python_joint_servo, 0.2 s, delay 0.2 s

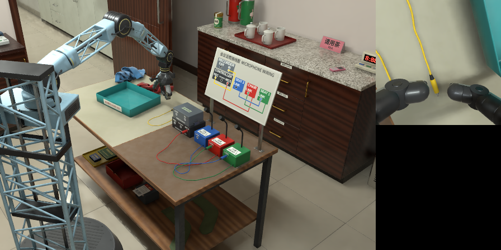R joints 26 69 2 64 -1 47 -60, 842 -347 108, 3 2 -100, 81 59 3, 21, tips 0 -23 158, 30 125 157, 0 21 160, -30 124 157. Torso joints 644. Base. Camera -1428 -1005 1280, 84 19 -51, 22 -98 0
arm.servo_j([0.450, 1.202, 0.043, 1.110, -0.015, 0.814, -1.054])
arm.gripper.move(0.021)
arm.move_thumb(0.000, -0.023, 0.158)
arm.move_index(0.030, 0.125, 0.157)
arm.move_middle(0.000, 0.021, 0.160)
arm.move_ring(-0.030, 0.124, 0.157)
torso.move(0.644)
base.move(0.000, 0.000, 0.000)

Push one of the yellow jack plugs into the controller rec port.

arm.servo_j([0.451, 1.330, -0.007, 0.912, 0.041, 0.872, -0.869])
arm.move_thumb(0.000, -0.024, 0.158)
arm.move_middle(0.000, 0.022, 0.160)
arm.move_ring(-0.030, 0.124, 0.158)
